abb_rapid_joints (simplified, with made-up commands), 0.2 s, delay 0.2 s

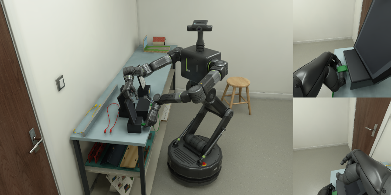R joints 76 12 -46 60 72 -62 29, 651 25 258, -12 62 -77, 96 27 6, 17, tips 15 24 124, 15 69 125, 7 44 74, -10 40 66, -21 39 59. L joints 79 15 -105 82 -151 77 -29, 601 47 28, 44 -30 -84, -59 -80 -2, 5, tips 14 -34 105, 18 -62 109, 6 -45 62, -10 -43 55, -22 -42 51. Torso joints 287. Base. Camera 1453 1301 1078, -51 -72 -47, -80 60 -5
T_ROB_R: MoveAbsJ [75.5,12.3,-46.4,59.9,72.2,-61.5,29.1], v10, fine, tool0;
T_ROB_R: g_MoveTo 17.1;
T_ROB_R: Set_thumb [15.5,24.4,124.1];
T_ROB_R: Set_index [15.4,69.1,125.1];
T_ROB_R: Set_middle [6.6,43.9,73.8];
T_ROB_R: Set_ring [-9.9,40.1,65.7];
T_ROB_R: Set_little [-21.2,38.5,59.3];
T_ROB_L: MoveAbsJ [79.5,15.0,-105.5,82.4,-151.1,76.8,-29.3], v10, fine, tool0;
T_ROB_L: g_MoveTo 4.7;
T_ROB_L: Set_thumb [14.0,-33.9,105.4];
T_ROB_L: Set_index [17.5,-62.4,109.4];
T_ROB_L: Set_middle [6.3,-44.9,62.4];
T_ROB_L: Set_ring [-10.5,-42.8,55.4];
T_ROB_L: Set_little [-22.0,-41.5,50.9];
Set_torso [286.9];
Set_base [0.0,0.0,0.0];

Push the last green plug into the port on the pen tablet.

T_ROB_R: MoveAbsJ [73.4,11.5,-46.0,58.1,74.2,-61.5,28.8], v100, fine, tool0;
T_ROB_R: g_MoveTo 16.7;
T_ROB_R: Set_thumb [15.7,24.5,124.1];
T_ROB_R: Set_index [15.3,68.9,125.1];
T_ROB_R: Set_middle [6.6,43.9,74.0];
T_ROB_R: Set_ring [-9.1,40.1,64.6];
T_ROB_R: Set_little [-21.1,39.1,60.1];
T_ROB_L: MoveAbsJ [81.6,15.8,-106.3,81.6,-148.0,70.2,-38.2], v50, fine, tool0;
T_ROB_L: g_MoveTo 0.0;
T_ROB_L: Set_thumb [21.2,-56.2,90.9];
T_ROB_L: Set_index [24.5,-33.1,90.0];
T_ROB_L: Set_middle [6.3,-44.8,62.5];
T_ROB_L: Set_ring [-10.1,-42.5,55.7];
T_ROB_L: Set_little [-21.3,-41.0,51.9];
Set_torso [286.0];
Set_base [-0.1,-0.1,0.0];
